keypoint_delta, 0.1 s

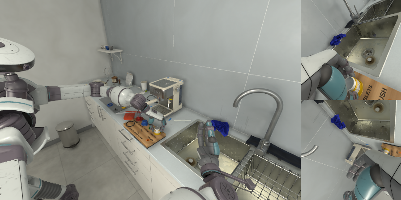R 219 372 465, 9 -70 70, 3 71 70, 36, tips 21 30 153, 34 86 155, 9 86 155. L 16 628 776, 0 100 1, -100 0 -7, 36, tips 21 -29 153, 34 -85 155, 9 -85 154. Base. Camera 696, -2 45 89, 100 5 0

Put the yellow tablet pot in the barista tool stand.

R500500500t500500500m500500500 L500510499516500501486500499t501483497i499509498m500509497 B500500500
